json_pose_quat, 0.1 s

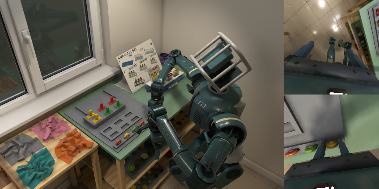R 297 -281 34, 0 0 -100, -71 -70 0, 40. L 362 206 249, 0 0 -100, 0 -100 0, 110. Base. Camera 485 976 1136, -6 -80 -60, -100 7 0
{"right": {"position": [0.297, -0.281, 0.034], "rotation": [0.002, -0.922, 0.387, 0.001], "gripper": 0.040}, "left": {"position": [0.362, 0.206, 0.249], "rotation": [0.000, 1.000, 0.000, 0.000], "gripper": 0.110}, "base": [0.000, 0.000, 0.000]}

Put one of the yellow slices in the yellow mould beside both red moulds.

{"right": {"position": [0.297, -0.281, 0.038], "gripper": 0.039}}
